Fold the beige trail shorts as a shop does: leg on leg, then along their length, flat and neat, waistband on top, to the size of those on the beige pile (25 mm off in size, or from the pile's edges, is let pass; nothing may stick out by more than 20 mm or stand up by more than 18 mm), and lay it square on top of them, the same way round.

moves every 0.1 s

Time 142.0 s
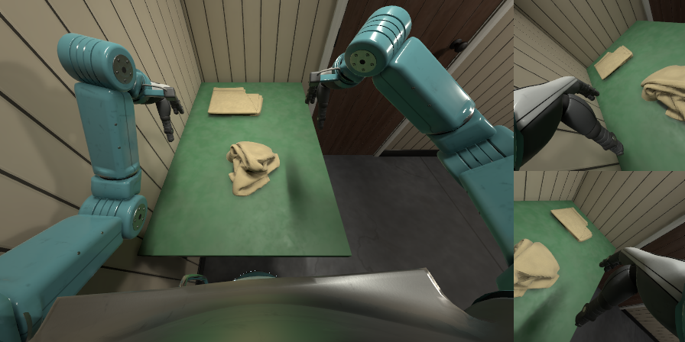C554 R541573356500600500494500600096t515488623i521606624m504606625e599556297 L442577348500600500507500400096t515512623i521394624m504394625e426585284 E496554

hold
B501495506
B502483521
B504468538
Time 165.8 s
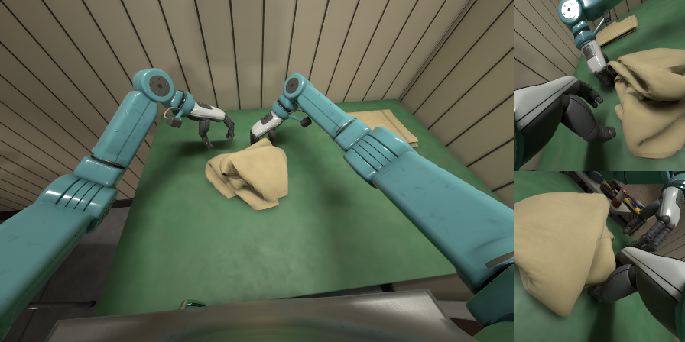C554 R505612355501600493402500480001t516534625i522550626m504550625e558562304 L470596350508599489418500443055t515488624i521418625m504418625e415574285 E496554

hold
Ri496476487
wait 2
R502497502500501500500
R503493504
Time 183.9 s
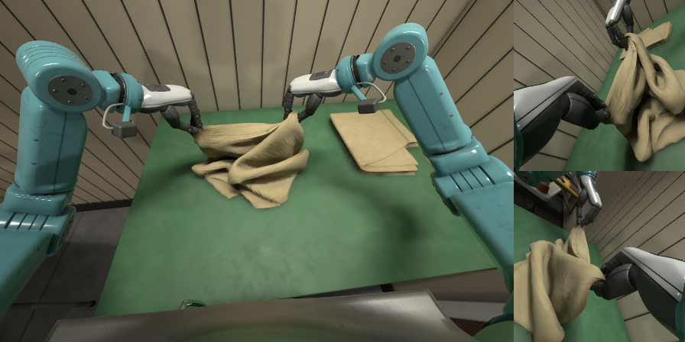C554 R522568340481598509414479546000t520542623i523560628m503549625e599567290 L460568333514598516439521424000t524455621i523443627m505460622e398576274 E496554

R509497501 L490497498500498501500t496480489m500504497
hold
R508501503 L492500502500499502500m500499501
hold
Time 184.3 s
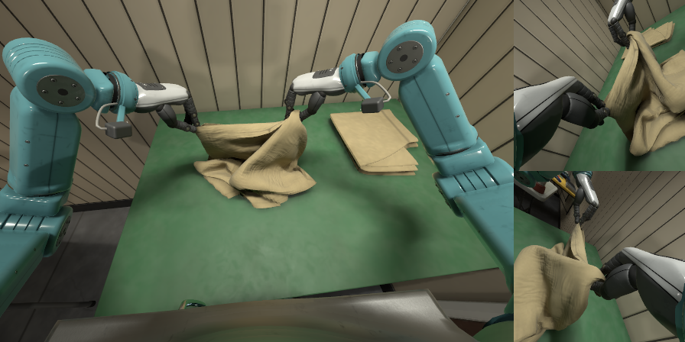C554 R523567340480598510415478548000t521542623i523560628m503549625e599567289 L459567333514598517440522423000t524454621i523441628m505464619e398575274 E496554

hold
hold
hold
R508500503e505494498 L492499501
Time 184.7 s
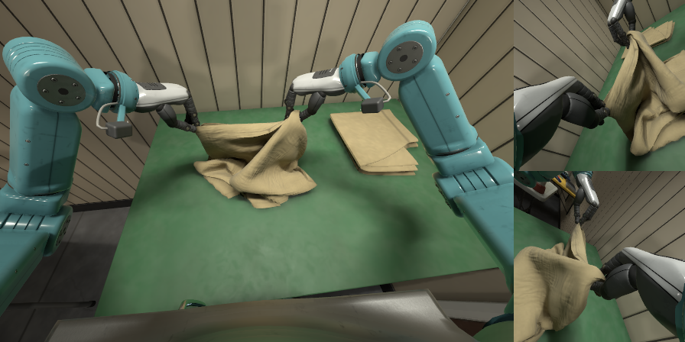C554 R523567340480598510415478548000t521543623i523560628m503549625e599567289 L459567333513598517440522423000t524454621i523442628m505463620e398575274 E496554

R508496503e505491498 L492496501
R509492502e504488497 L492491500e495489496
R509488502e502485496 L493487500e495483495
R508484503501501498500e501481495 L492483501e495479493
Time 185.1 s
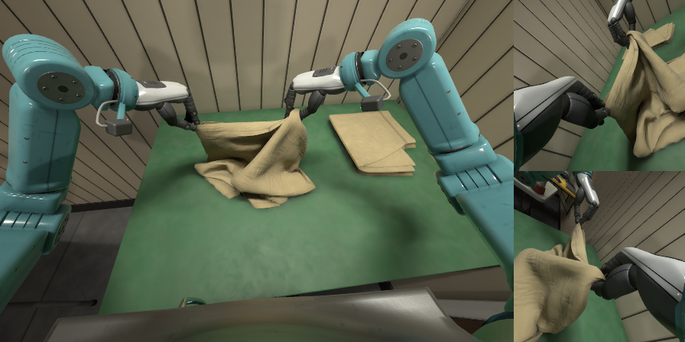C554 R523566341480598510415478548000t521543623i523560628m503549625e599565290 L459567334513598517440522423000t524454621i523442628m505463620e397574275 E496554

R508481503e501477495 L492480501e495475492
R508478503e501474495 L492478501500499501500e496473493
R508475503e500473496 L492475502e497472495
R508475503e499473497 L492475502e497472495
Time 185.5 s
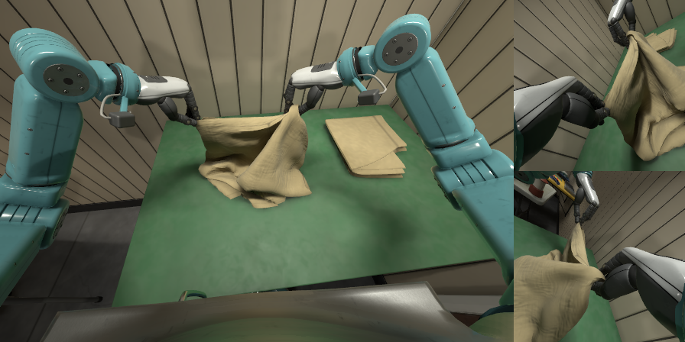C554 R522565345480597510415478548000t521543623i523560628m503549625e598564292 L459566338514598517440522423000t524454621i523442628m505463620e397572277 E496554

R508477503e500474496 L492476501e497473495
R508479503e500475496 L492478501e497475494
R508480503e500476496 L492480502e498476494
R508482504e500477495 L492482502e498477493
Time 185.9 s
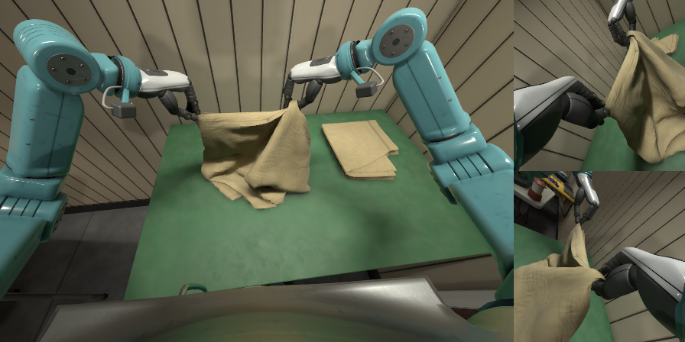C554 R522564348480597510415478548000t521543623i523560628m503549625e597563294 L459565341513598517440522423000t524454621i523442628m505463620e397571279 E496554

R508481504e500476495 L492481502e497477493
R508480503e500476496 L492479501e497476494
R508480503e501476496 L492480501e497476494
R508482503e501477496 L492481502e498477494
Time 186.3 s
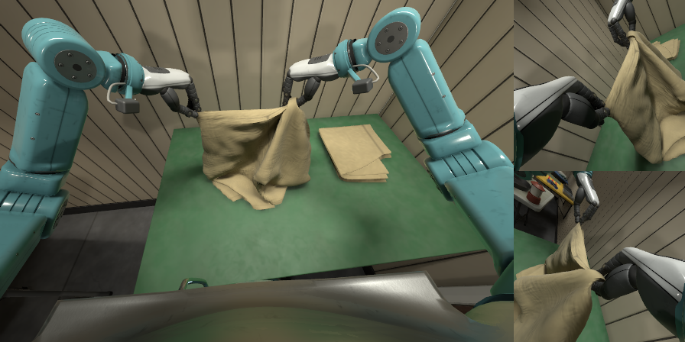C554 R522565351480597510415478548000t521543623i523560628m503549625e596563296 L459565344514598517440522423000t524454621i523442628m505463620e397570280 E496554

R508480504e500476496 L492480502e498477495
R509480504e500476496 L492480502e498477495
R509479503e500476497 L492479502e497476495
R508480503e501477497 L492480501e497476495
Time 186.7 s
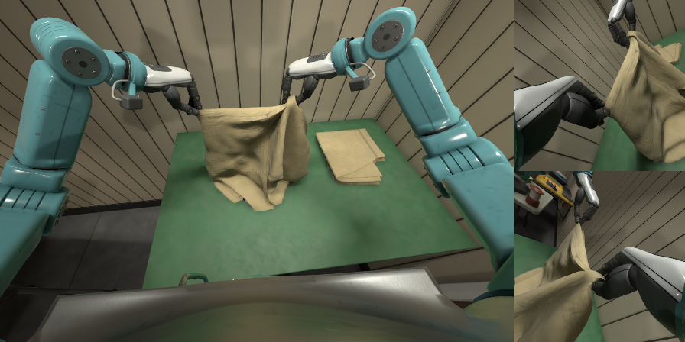C554 R522565354480597510415478548000t521543623i523560628m503549625e595563297 L459566347514598517440522423000t524454621i523442628m505463620e397569282 E496554

R508481504e501477497 L492480501e497477495
R508482503e501477497 L491481502e498478495
R508482503e501478497 L491481502e498478495
R508480503e500477497 L492480502e498477496
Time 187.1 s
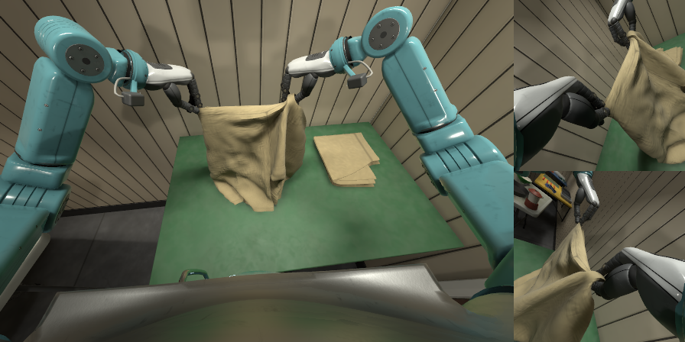C554 R522565356480597510415478548000t521543623i523560628m503549625e594562298 L458566349514598517440522423000t524454621i523442628m505463620e397569283 E496554

R508481503e500477497 L492481501e498477495
R509479503e500475497 L492479501e497476496
R509479503e501476498 L492479502e497476496
R508479504e501476498 L492479502e498476497
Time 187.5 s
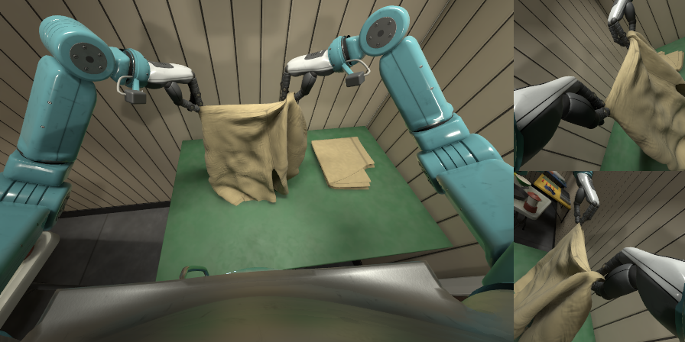C554 R521565358480597510415478548000t521543623i523560628m503549625e593562299 L458566351514598517440522423000t524454621i523442628m505463620e398568284 E496554

R508481504e501477498 L492481502e498478496
R508481503e501477498 L492480501e498477496
R508481503e501477498 L492480501e497477496
R509480503e500477498 L492480501e497477497
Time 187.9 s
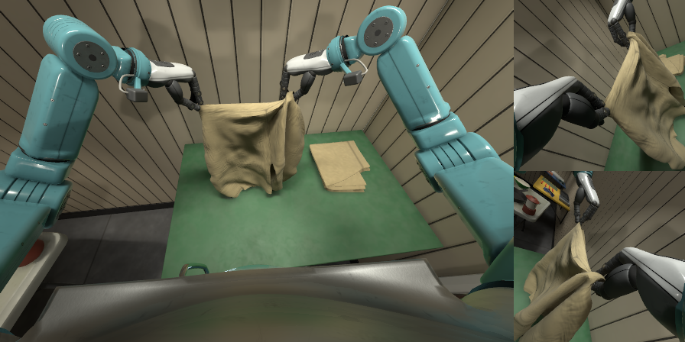C554 R521566360480597510415478548000t521543623i523560628m503549625e592562300 L458566353513598517440522423000t524454621i523442628m505463620e398568284 E496554

R508481503e500478498 L491481502e497478497
R508480503e500477499 L491480502e498478497
R508482503e501478498 L492481501e497478496
R509484503e501479497 L492484501e497479495
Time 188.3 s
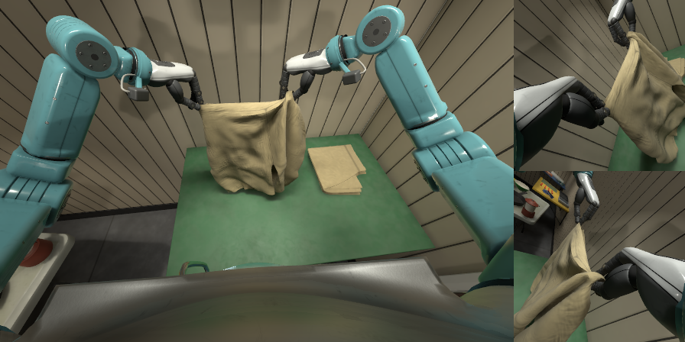C554 R521566361480597510415478548000t521543623i523560628m503549625e591563301 L458567354513598517440522423000t524454621i523442628m505463620e398568285 E496554

R509489503e501483497 L492489502e497483495
R508493503e501489499 L492493502e497488497
R508497503 L492497501
hold
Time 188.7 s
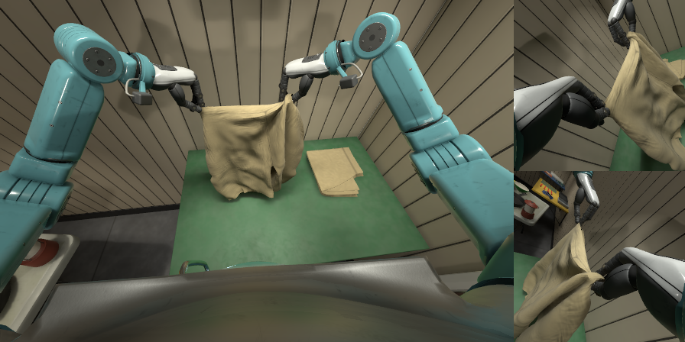C554 R521568361480597510415478548000t521543623i523560628m503549625e591564300 L458569354513598517440522423000t524454621i523442628m505463620e398568284 E496554

hold
hold
hold
hold
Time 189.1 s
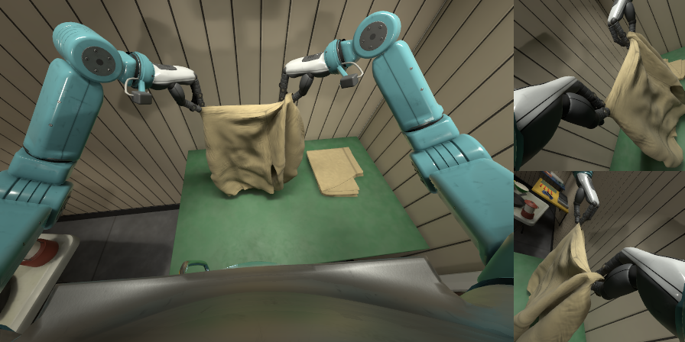C554 R521568361480597510415478548000t521543623i523560628m503549625e591564300 L458568354514598517440522423000t524454621i523442628m505463620e398568284 E496554

hold
hold
R509500503
hold
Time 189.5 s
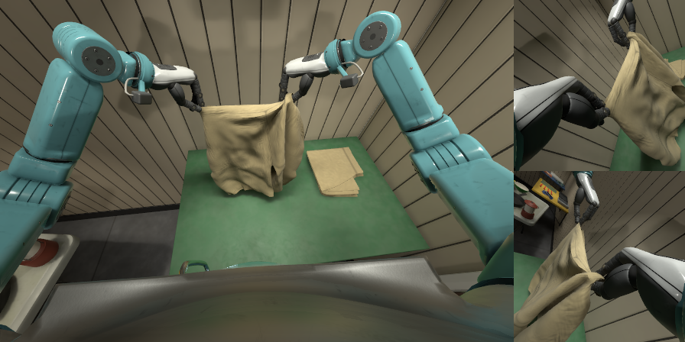C554 R521568361480597510415478548000t521543623i523560628m503549625e591564300 L458568354514598517440522423000t524454621i523442628m505463620e398568284 E496554

hold
hold
hold
hold
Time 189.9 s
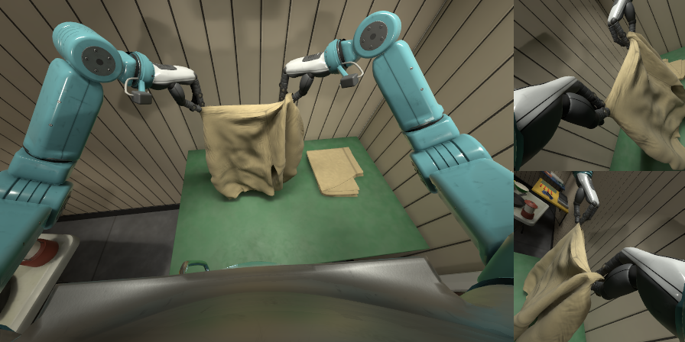C554 R521568361480597510415478548000t521543623i523560628m503549625e591564300 L458568354514598517440522423000t524454621i523442628m505463620e398568284 E496554

hold
hold
hold
hold
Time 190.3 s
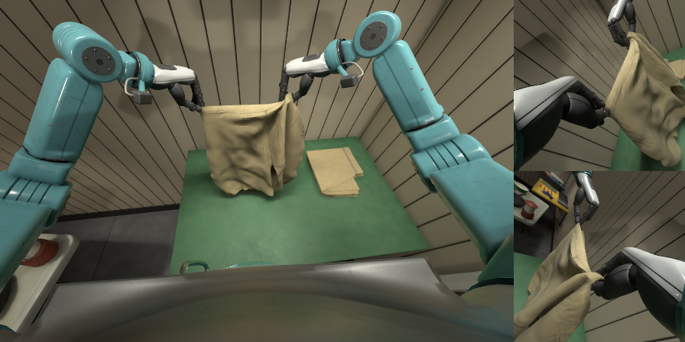C554 R521568361480597510415478548000t521543623i523560628m503549625e591564300 L458568354514598517440522423000t524454621i523442628m505463620e398568284 E496554

R508500503 L492500502
R507500503
R506501503 L493500502
L494500501
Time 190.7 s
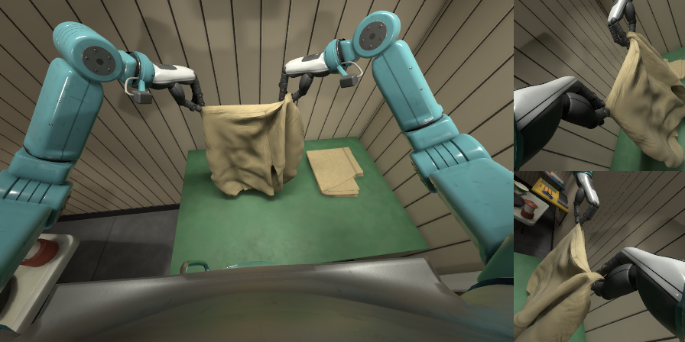C554 R521568362480597510415478548000t521543623i523560628m503549625e591564300 L458568354513598517440522423000t524454621i523442628m505463620e398568284 E496554

R506500502499500498500
R506500502 L495500501
hold
hold
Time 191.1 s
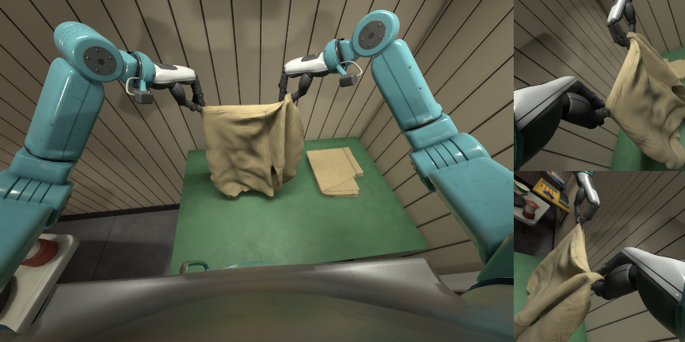C554 R521568361481598509415479548000t521542623i523560628m503549625e590563301 L458568354513598517440522423000t524454621i523442628m505463620e398568285 E496554

R506500502
hold
hold
hold
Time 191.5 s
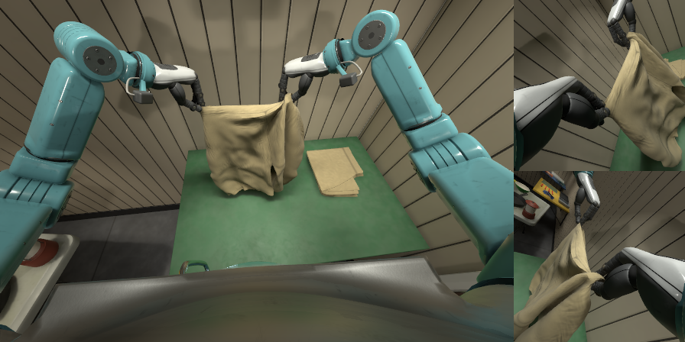C554 R521568361481598509415479548000t521542623i523560628m503549625e590563301 L458568354513598517440522423000t524454621i523442628m505463620e398568285 E496554

hold
hold
hold
hold
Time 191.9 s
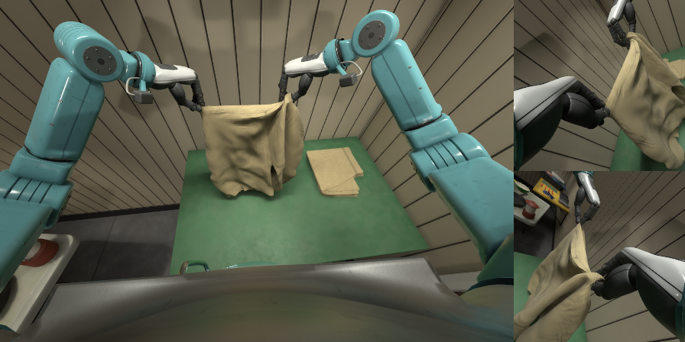C554 R521568361481598509415479548000t521542623i523560628m503549625e590563301 L458568354513598517440522423000t524454621i523442628m505463620e398568285 E496554

hold
hold
hold
hold
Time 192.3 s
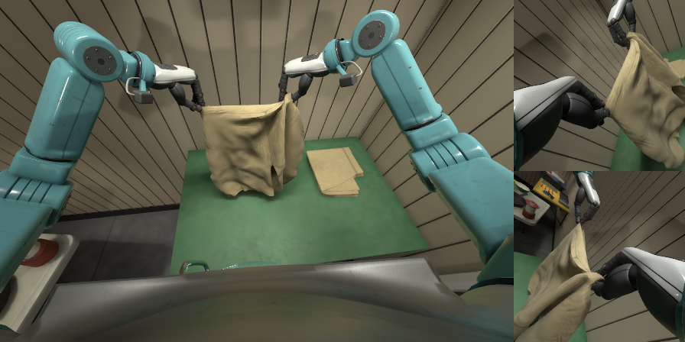C554 R521568361481598509415479548000t521542623i523560628m503549625e590563301 L458568354513598517440522423000t524454620i523442628m505463620e398568285 E496554

hold
hold
hold
hold
